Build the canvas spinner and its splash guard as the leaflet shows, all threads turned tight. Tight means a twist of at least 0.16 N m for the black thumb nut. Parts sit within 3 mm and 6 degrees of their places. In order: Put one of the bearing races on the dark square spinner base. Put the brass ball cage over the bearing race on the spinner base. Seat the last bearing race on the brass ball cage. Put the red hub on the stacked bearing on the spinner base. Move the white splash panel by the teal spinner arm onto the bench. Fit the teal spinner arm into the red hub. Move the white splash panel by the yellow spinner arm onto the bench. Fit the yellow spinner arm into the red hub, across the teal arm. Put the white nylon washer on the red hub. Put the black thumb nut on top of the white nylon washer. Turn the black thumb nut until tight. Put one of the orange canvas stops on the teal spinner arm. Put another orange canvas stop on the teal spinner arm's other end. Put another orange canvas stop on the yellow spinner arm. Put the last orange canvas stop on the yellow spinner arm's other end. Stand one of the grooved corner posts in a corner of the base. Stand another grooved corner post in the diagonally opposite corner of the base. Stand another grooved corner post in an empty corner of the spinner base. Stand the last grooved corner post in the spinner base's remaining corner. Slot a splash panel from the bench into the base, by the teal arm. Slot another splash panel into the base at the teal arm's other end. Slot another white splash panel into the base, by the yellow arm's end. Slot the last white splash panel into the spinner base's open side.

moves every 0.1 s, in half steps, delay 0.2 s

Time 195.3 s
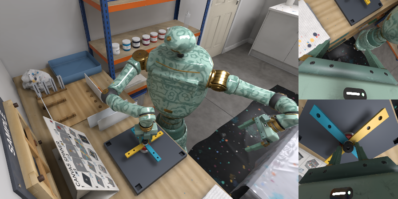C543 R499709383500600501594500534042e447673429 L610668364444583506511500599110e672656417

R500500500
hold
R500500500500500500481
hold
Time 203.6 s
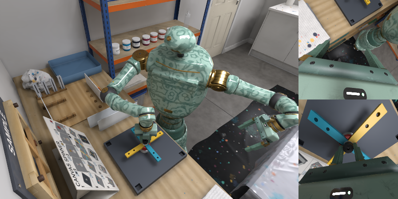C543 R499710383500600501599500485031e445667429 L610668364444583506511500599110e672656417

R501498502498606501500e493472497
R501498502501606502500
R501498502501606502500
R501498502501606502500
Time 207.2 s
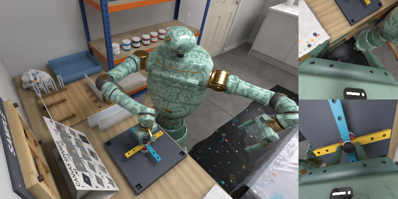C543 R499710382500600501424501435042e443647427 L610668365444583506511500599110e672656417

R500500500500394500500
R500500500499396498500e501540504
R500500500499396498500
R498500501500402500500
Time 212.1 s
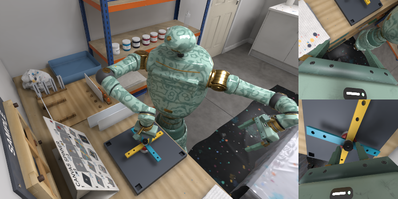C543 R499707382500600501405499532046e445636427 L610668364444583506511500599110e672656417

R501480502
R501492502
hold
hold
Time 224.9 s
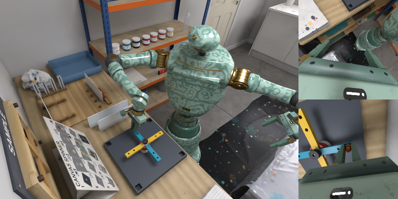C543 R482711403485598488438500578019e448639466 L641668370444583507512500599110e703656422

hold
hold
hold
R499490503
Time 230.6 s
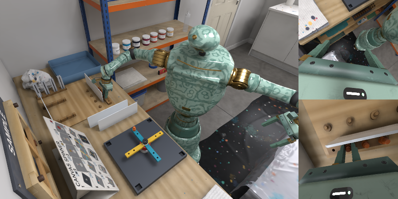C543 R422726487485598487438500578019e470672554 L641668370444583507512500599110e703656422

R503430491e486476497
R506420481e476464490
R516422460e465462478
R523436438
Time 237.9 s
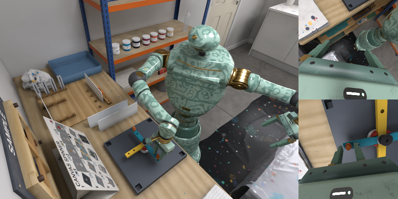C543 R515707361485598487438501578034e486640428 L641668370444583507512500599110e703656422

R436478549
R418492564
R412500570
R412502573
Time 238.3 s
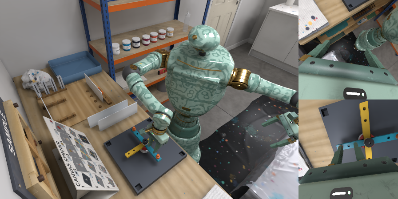C543 R506700368485598487438501578034e477634434 L641668370444583507512500599110e703656422

R412502573
R413502574
R414504576
R413504579
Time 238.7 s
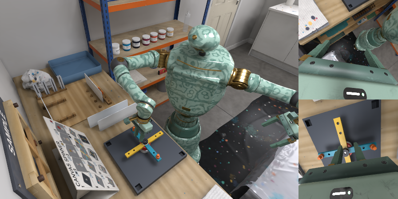C543 R487700384485598487438501578034e460633449 L641668370444582507512500599110e703656422

R416504582
R420502581
R421502583
R423502586
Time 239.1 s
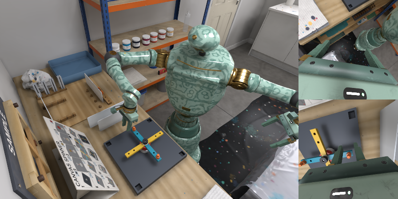C543 R467701403485598487438501578034e445636475 L641668370444583507512500599110e703656422

R426502590
R431502591
R434502591
R434502594
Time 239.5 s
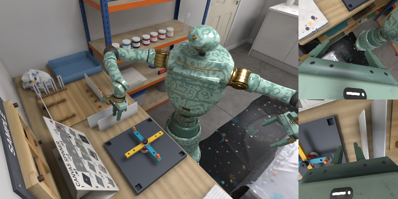C543 R454701419485598487438501578034e441640492 L641668370444583507512500599110e703656422

R437502596
R441502598
R444502599
R445502601e539536592
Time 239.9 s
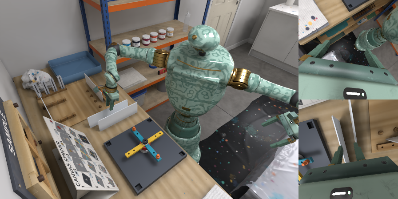C543 R439702442486598486438502578034e444647521 L641668370444583507512500599110e703656422

R449502603e543538584
R452502603504500502500e547538579
R452502603e550536573
R455502604501502502500e552534561
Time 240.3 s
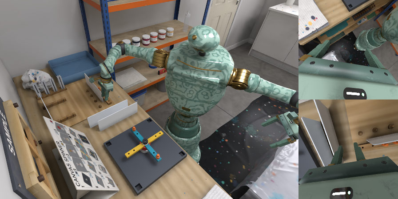C543 R429702461485598487437501578034e451653537 L641668370444583507512500599110e703656422

R455504604e553534556
R458512602e549526547
R462524594e544528535
R474540564e534532521
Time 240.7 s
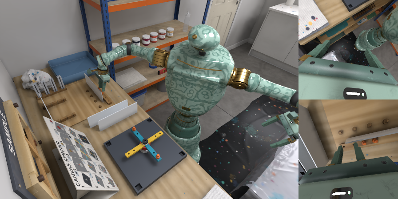C543 R420704483485598487438501578034e462661551 L641668370444583507512500599110e703655423

R486554539e524532510
R490552521e516524506
R493538512e508516502
R499520506e504510499
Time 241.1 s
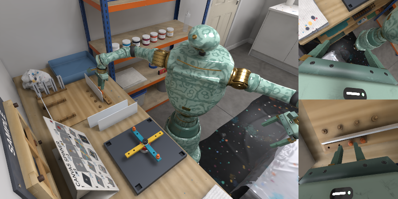C543 R415714496484598487438501578034e471669556 L641668370444583507512500599110e703656422

hold
hold
hold
hold
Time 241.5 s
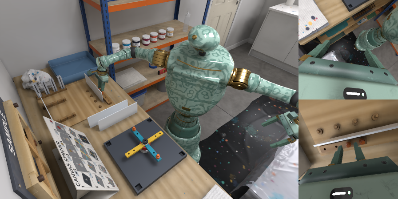C543 R414717496484598487438500578034e472670557 L641668370444583507512500599110e703656422

hold
R500508500
R500516500502500499500
R500524500
R499530498
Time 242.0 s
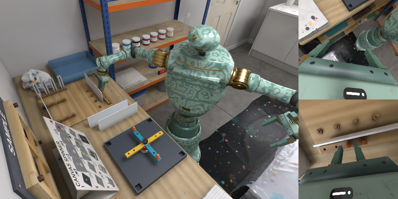C543 R414718496484598487438500578034e472670557 L641668370444583507512500599110e703656422

R500528500e505518497
R500524500
R501520502
R500514500
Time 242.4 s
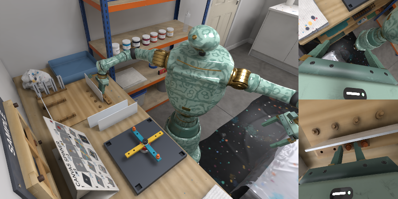C543 R414724496485598488438500578034e472672556 L641668370444583507512500599110e703656422

hold
hold
hold
R500500500500500500482
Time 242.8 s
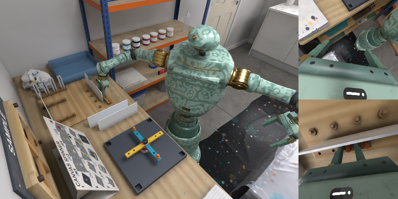C543 R414727496485598488438500578034e472674556 L641668370444583507512500599110e703656422

hold
hold
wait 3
R501488502
R501474502
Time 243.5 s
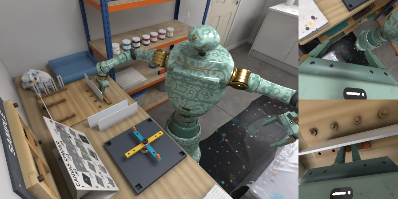C543 R414727496485598488438500578019e472674556 L641668370444583507512500599110e703656422

R502458499
R503444493500498500500e490480500
R508428483500494500500e487476499
R514418471500490500500e479466495
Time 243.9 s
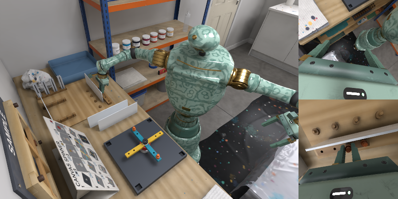C543 R414720496485598488438500578019e471670556 L641668370444583507512500599110e703656422

R525418451500482500500e471464486
R532426434500476500500e462466473
R538448418502472499500e454470461
R545472406501468497500
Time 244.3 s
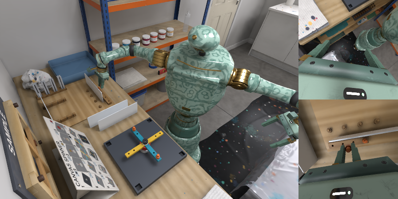C543 R418703488485598486430500572019e465663553 L641668370444583507512500599110e703656422

R549490398499466498500
R551500397497464499500
R550504400497464499500
R549504398499464498500
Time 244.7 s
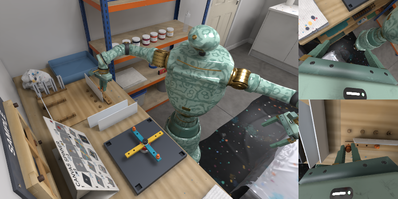C543 R427697470489598484417500556019e457658545 L640668370444583507512500599110e703656422

R551504397500464500500
R551504397498464501500
R549502398497466499500
R549502398497466499500
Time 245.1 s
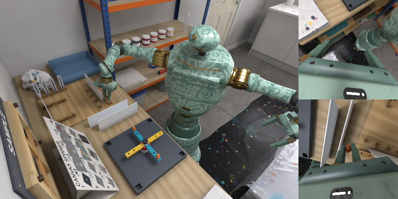C543 R437698448494598482405500532019e447650530 L641668370444583507512500599110e703656422

R549504398499464498500e481466399
R549504398499464498500e488462394
R549502398497464499500e498470395
R549502398497464499500
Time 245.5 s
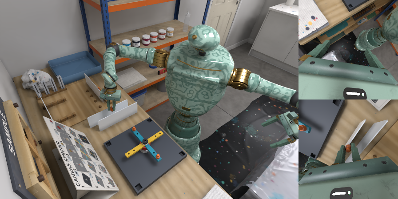C543 R448699427499598481400500506019e442643509 L641668370444583507512500599110e703656422

R549502398497464499500
R549502398497466499500
R549502398497466499500
R548502400497464499500
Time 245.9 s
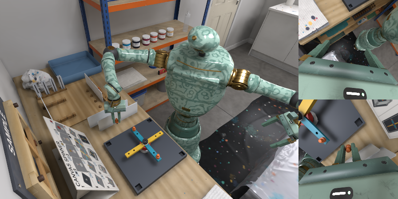C543 R460700402505598481403500477019e444638480 L641668370444583507512500599110e703656422

R548502400497464499500
R545502403498468501500
R537502416497472502500
R530502431496476501500
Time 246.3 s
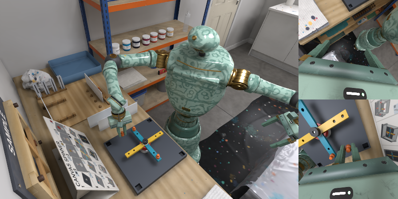C543 R469701383510598483411501455019e450639463 L641668370444583507512500599110e703656422

R523506448497482499500
R513508467498488501500
R505506482498494501500
hold
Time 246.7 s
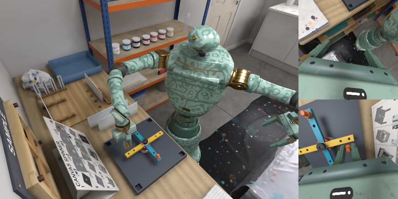C543 R477702368513598484420501440019e459642448 L641668370444583507512500599110e703656422

hold
R498498501
hold
R500506500
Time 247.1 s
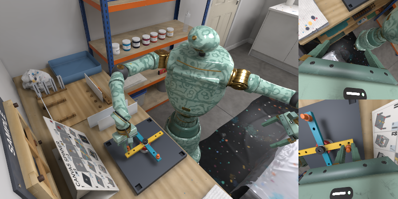C543 R478702366513598484422500437019e461643446 L641668370444583507512500599110e703656422

R501514497
R502518496
R504516495
R503512498
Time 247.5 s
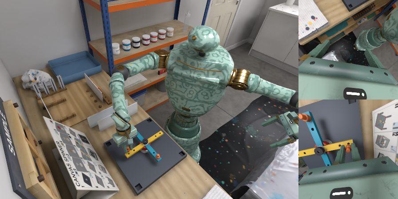C543 R478704365513598484422500437019e461644446 L641668370444583507512500599110e703656422

R502508499
hold
hold
hold
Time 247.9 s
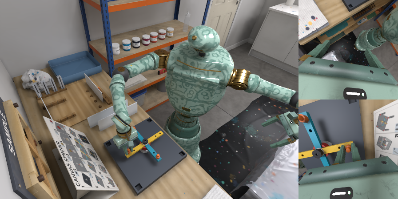C543 R478707365513598484422500438019e462645445 L641668370444583507512500599110e703656422

R499506503e501496502
R498512504500502500500
R498514504
R498514504
hold
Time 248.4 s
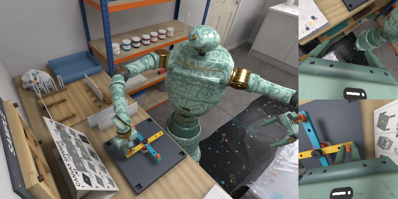C543 R478709365512598484421500438019e462646445 L641668370444583507512500599110e703656422

hold
hold
hold
R500500500500502500515
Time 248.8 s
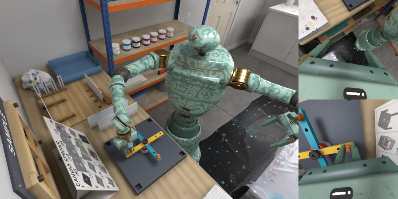C543 R478710365512598484421500438019e462646445 L641668370444583507512500599110e703656422

hold
hold
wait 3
R501488502
R501474502
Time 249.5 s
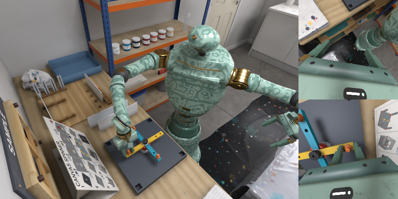C543 R478710365512598484421500439034e462646445 L641668370444583507512500599110e703656422

R498458504
R493450512500502500500
R480458538500512500500
R464476568500522500500
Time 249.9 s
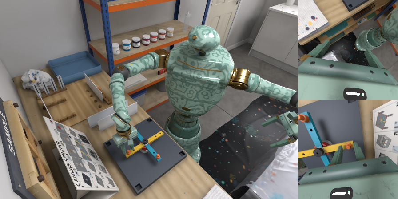C543 R478704366512598484421500439034e462644445 L641668370444583507512500599110e703656422

R452492589500528500500
R449500598500530500500e446482595
R450502600500532500500e452488600
R451502602502532499500
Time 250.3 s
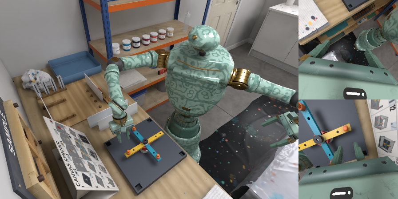C543 R468700383509598481411499455034e450638464 L640668370444583507512500599110e703656422

R448504601502532499500
R446502602502534499500
R446502602503532501500
R446502602501532502500
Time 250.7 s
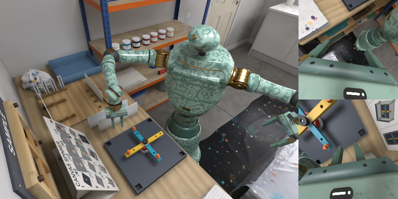C543 R459700401505598479403500475034e443638481 L641668370444583507512500599110e703656422

R448504601501532502500
R448504601502532499500
R446502602502532499500
R446502602503534501500
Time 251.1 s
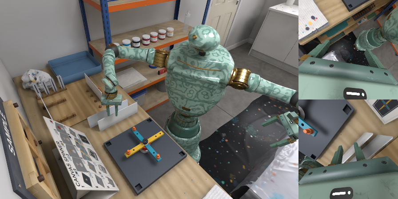C543 R448701423500598479400499498034e441642504 L641668370444583507512500599110e703656422

R448502604503534501500
R446502602503532501500e536540592
R446502602501532502500
R448504601500532500500
